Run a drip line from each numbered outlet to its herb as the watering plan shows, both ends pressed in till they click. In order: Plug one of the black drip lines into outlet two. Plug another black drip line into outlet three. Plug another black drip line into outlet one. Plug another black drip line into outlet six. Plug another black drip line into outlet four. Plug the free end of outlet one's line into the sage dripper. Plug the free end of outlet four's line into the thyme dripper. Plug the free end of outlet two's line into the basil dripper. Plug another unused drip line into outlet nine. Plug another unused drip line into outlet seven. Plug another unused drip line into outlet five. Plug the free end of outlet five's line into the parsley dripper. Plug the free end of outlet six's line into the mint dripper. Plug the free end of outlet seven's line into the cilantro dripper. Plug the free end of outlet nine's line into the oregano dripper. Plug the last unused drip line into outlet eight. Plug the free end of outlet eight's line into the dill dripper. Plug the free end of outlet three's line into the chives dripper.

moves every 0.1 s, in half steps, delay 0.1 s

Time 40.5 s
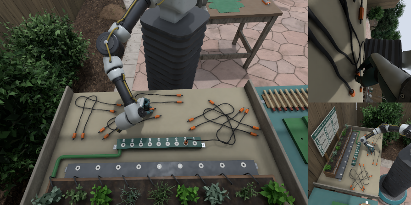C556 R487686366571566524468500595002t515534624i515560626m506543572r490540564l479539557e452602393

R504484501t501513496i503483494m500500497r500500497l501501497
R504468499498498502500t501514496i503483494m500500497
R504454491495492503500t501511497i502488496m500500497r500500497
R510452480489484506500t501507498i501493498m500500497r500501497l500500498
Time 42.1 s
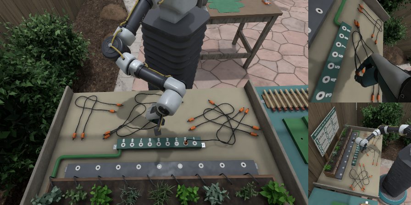C556 R501669335531595502410528534002t516534624i516558626m507545563r490543556l478542551e458604388

R530472463454474517500
R527472467454476517500
R529472471454478517500
R528472475455480517500
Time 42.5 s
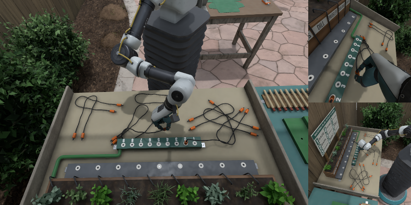C556 R506663326522594476403525508002t516534624i516559626m507545563r489543556l478541551e464615393

R531472478455482517500
R533474478457482518500
R539480482457484518500
R540490484459484518500
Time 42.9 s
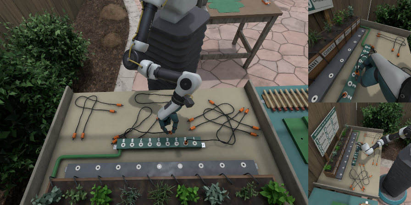C556 R512658320517586451401513490002t516534624i516559626m507545563r489543556l478541551e473628402

R541510488466486517500
R537532491473488513500
R523552497484494507500
R508560500
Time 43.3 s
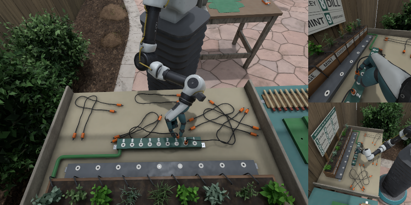C556 R519661317514575435402501480002t516534624i516559626m507545563r489543556l478541551e485638412

R502550502t501513496i502486495r500500499
R502534502t501508498i502491497
R502514502t500507498i501493497r501500500
Ri501492498m500500501r500500501l500500501
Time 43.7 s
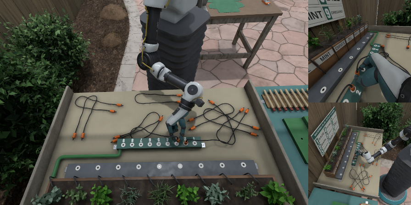C556 R519670317514574434402500480003t516534624i516559626m507545563r490543556l478541551e488641416

Ri501492498
hold
hold
hold
